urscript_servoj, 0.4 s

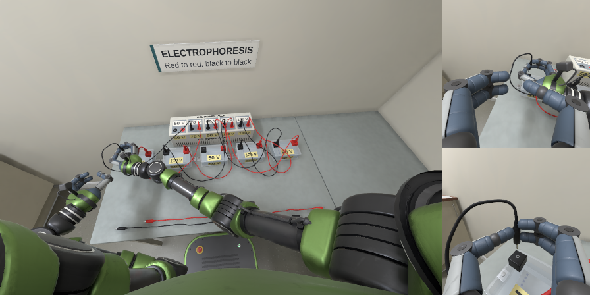R joints -53 29 58 92 -22 -7, 554 409 944, 82 58 0, 58 -81 7, 6, tips 0 -11 128, 12 11 131, -12 12 131. L joints 69 -16 134 83 -104 38, 396 430 1011, 94 19 -29, 20 -98 0, 21, tips 0 19 130, 12 -18 131, -12 -19 131. Torso joints 576. Base. Camera 102 -5 1569, 55 -5 -84, -9 -100 0
servoj([-0.9296, 0.5004, 1.0101, 1.6076, -0.3818, -0.1162]) # right
rq_move(244) # right
set_thumb([0.000, -0.011, 0.128]) # right
set_index([0.012, 0.011, 0.131]) # right
set_middle([-0.012, 0.012, 0.131]) # right
servoj([1.2030, -0.2762, 2.3464, 1.4435, -1.8116, 0.6594]) # left
rq_move(213) # left
set_thumb([0.000, 0.019, 0.130]) # left
set_index([0.012, -0.018, 0.131]) # left
set_middle([-0.012, -0.019, 0.131]) # left
set_torso([0.576])
set_base([0.000, 0.000, 0.0000])

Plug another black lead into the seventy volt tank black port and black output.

servoj([-0.9310, 0.5013, 0.9938, 1.6235, -0.3731, -0.1361]) # right
rq_move(255) # right
set_thumb([0.000, -0.008, 0.126]) # right
set_index([0.012, 0.008, 0.129]) # right
set_middle([-0.012, 0.009, 0.130]) # right
servoj([1.2020, -0.2781, 2.3448, 1.4411, -1.8103, 0.6568]) # left
rq_move(212) # left
